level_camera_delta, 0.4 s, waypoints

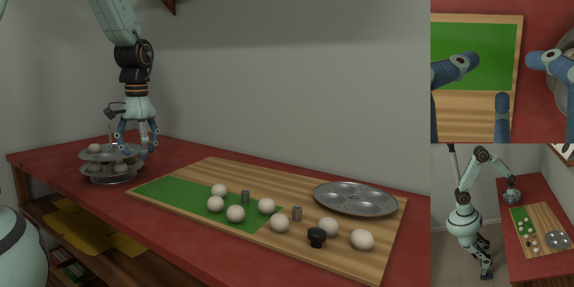R -204 238 817, -1 100 0, -43 0 90, 54, tips 0 -35 146, 30 18 146, -31 18 146. Base. Camera 362, 0 26 97, 100 1 0

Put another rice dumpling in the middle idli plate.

R640524451500492500500t500500500i500500500m500500500
